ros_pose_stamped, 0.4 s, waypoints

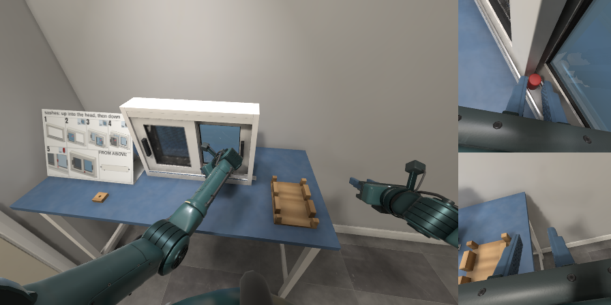R 525 -353 177, 88 -2 -48, -2 -100 -1, 39. L 638 168 63, 45 54 -71, 77 -63 1, 22. Base. Head 7 38. Camera 115 10 575, 78 9 -61, 12 -99 0
right_pose: {position: {x: 0.5248, y: -0.3526, z: 0.1766}, orientation: {x: 0.861, y: -0.012, z: 0.509, w: 0.003}}
right_gripper: {position: 0.0387}
left_pose: {position: {x: 0.6382, y: 0.1684, z: 0.0633}, orientation: {x: -0.835, y: -0.397, z: -0.345, w: 0.161}}
left_gripper: {position: 0.0223}
base: {forward: 0.0000, left: 0.0000, turn_left: 0.000}
head: {pan: 0.119, tilt: 0.660}

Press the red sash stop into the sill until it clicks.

right_pose: {position: {x: 0.5244, y: -0.3525, z: 0.1764}, orientation: {x: 0.861, y: -0.012, z: 0.509, w: 0.003}}
left_pose: {position: {x: 0.6094, y: 0.1505, z: 0.0947}, orientation: {x: -0.840, y: -0.384, z: -0.349, w: 0.159}}
left_gripper: {position: 0.0387}
base: {forward: -0.0001, left: 0.0001, turn_left: 0.000}
